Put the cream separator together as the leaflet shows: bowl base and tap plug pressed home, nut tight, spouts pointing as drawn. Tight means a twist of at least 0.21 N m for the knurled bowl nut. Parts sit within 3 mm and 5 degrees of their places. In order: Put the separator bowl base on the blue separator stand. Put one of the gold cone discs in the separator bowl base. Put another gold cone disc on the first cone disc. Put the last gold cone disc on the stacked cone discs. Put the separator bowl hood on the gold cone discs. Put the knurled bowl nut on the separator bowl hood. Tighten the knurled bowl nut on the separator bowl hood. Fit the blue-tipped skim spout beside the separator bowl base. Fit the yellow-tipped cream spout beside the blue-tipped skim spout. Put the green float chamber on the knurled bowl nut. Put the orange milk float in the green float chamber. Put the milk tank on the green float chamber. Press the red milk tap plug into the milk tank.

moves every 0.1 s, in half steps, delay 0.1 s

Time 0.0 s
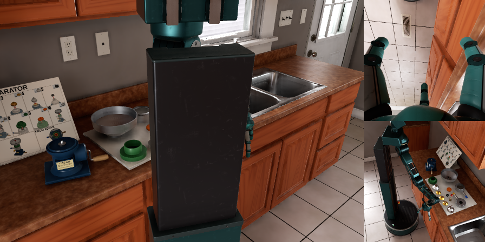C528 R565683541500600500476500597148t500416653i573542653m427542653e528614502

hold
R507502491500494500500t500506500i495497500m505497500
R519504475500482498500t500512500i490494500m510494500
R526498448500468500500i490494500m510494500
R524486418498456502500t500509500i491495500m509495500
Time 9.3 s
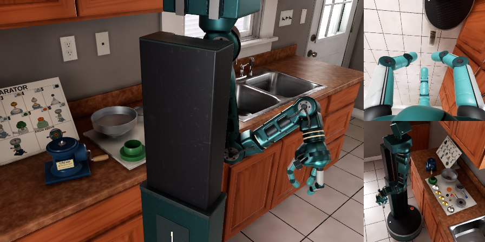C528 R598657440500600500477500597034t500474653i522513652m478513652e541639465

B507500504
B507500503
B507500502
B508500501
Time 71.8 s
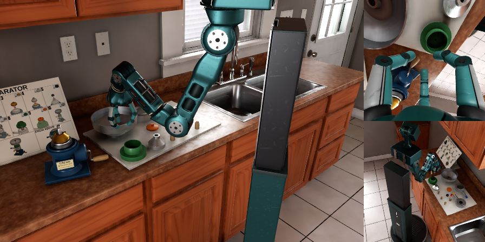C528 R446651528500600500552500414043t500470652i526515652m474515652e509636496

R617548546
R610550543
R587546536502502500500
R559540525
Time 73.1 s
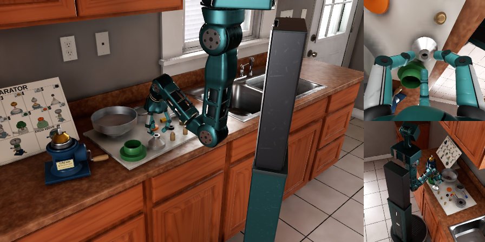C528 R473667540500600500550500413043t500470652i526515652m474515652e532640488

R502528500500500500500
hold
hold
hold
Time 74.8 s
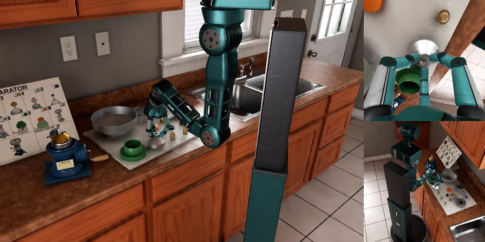C528 R472666540500600500550500413022t500479651i517510651m484509650e531640489

R434412486t500524487i471483480m527485482
R407420477498498500500t500527485i468481476m530483478
R392430471t500529482i465479472m533481474
R385436464500498500500
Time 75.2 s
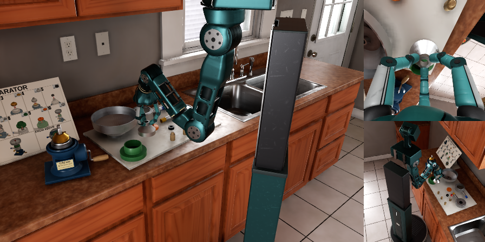C528 R457651536500600500550500414022t500480651i517510651m484509650e510636498

R386440460500498500500t500529482
R387442453
R391442451498498500500
R391442447
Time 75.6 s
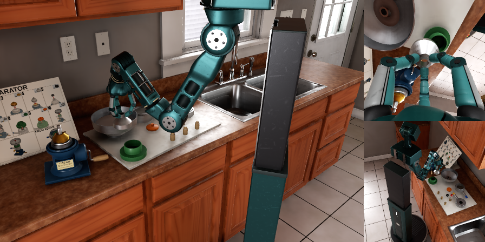C528 R433639528500600500551500414022t500480651i517510651m485509650e488626499

R394440442500498502500
R396440438500498502500
R399442436
R403444431500498502500
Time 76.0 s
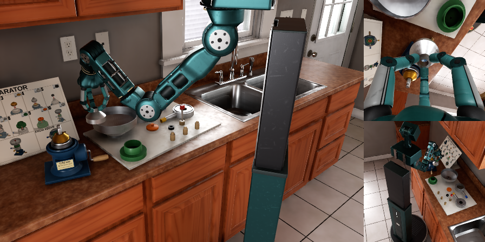C528 R411627516501600500552499415022t500480651i517510651m485509650e469611493

R406456427
R413474428500498502500
R435496444
R461512464
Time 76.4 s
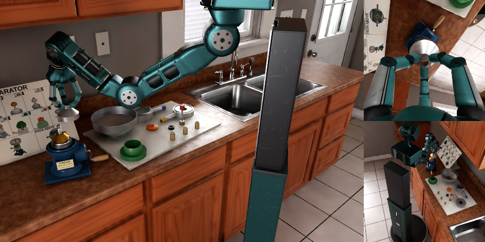C528 R391619501501600500553500415022t500480651i517510651m485509650e458596485

R486514486
R500506498
hold
Rm532482475
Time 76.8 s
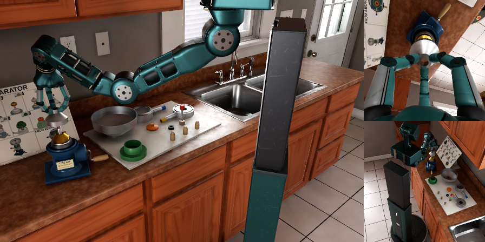C528 R387621498500600500553500415022t500480651i517510651m485509650e458595484

hold
hold
R506506497504500500500
R506512497508500497500
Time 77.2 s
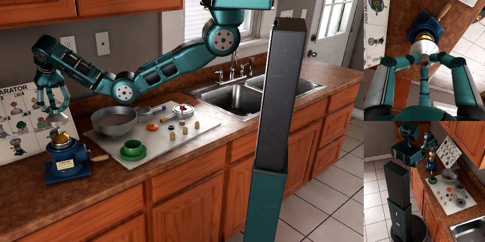C528 R387621498500600500553500415022t500480651i517510651m485509650e458595484

R506522497
R504530500
R506540501502500500500
R506546501
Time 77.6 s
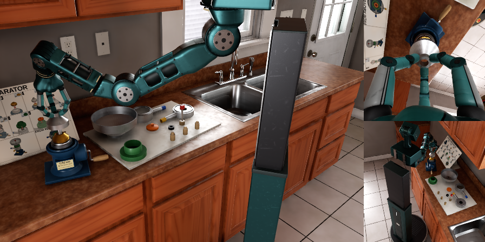C528 R387626497502600503553502415022t500480651i517510651m485509650e459597483

R506550501
R506550501
R506542501i465479472m532482476
R506532501
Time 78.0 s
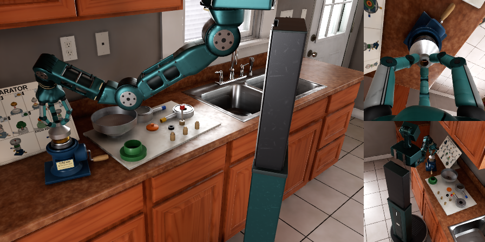C528 R387636497502600504553502416022t500480651i517510651m485509650e461601483

R506522499i465479471
R506516499
hold
hold
